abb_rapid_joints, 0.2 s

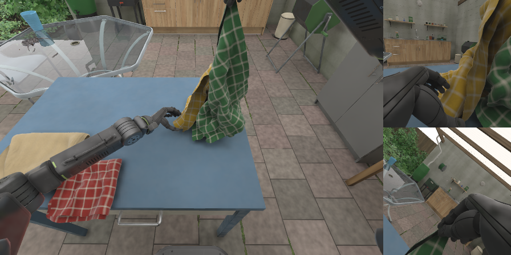R joints 96 37 -58 104 54 -77 46, 584 -84 1242, 48 16 -87, 82 27 50, 0, tips 13 35 106, 19 42 106, 5 42 108, -11 39 102, -23 40 92. L joints 41 42 -60 99 40 -20 67, 571 56 855, 14 -75 -64, -97 4 -25, 56, tips 13 -5 104, 18 -73 105, 3 -73 106, -11 -74 102, -23 -76 91. Torso joints 678. Base. Head 0 50. Camera 131 0 1344, 64 0 -77, 0 -100 0
T_ROB_R: MoveAbsJ [96.4,36.5,-57.9,104.4,54.5,-77.2,45.6], vmax, fine, tool0;
T_ROB_R: g_MoveTo 0.0;
T_ROB_R: Set_thumb [12.6,35.5,105.5];
T_ROB_R: Set_index [18.6,42.4,105.6];
T_ROB_R: Set_middle [5.1,42.1,107.9];
T_ROB_R: Set_ring [-10.9,38.6,101.8];
T_ROB_R: Set_little [-23.4,39.9,91.6];
T_ROB_L: MoveAbsJ [40.8,42.4,-60.2,99.0,39.8,-20.4,67.3], vmax, fine, tool0;
T_ROB_L: g_MoveTo 55.7;
T_ROB_L: Set_thumb [12.7,-5.2,104.5];
T_ROB_L: Set_index [17.9,-73.4,105.4];
T_ROB_L: Set_middle [3.4,-73.5,105.6];
T_ROB_L: Set_ring [-10.6,-74.0,101.9];
T_ROB_L: Set_little [-23.1,-75.7,91.5];
Set_torso [678.0];
Set_base [0.0,0.0,0.0];
Set_head [0.0,49.9];

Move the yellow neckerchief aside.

T_ROB_R: MoveAbsJ [96.3,36.6,-57.9,104.5,54.5,-77.1,45.7], vmax, fine, tool0;
T_ROB_R: g_MoveTo 0.5;
T_ROB_R: Set_thumb [14.3,55.2,97.9];
T_ROB_R: Set_index [16.7,32.2,101.7];
T_ROB_R: Set_middle [4.4,33.1,103.0];
T_ROB_R: Set_little [-23.3,39.8,91.6];
T_ROB_L: MoveAbsJ [38.8,37.6,-59.0,97.0,34.6,-21.7,69.2], vmax, fine, tool0;
T_ROB_L: g_MoveTo 56.0;
T_ROB_L: Set_thumb [12.7,-5.2,104.4];
T_ROB_L: Set_index [17.9,-73.5,105.4];
T_ROB_L: Set_middle [3.5,-73.7,105.6];
T_ROB_L: Set_ring [-10.5,-74.1,101.9];
T_ROB_L: Set_little [-23.1,-75.9,91.6];
Set_head [0.0,49.8];
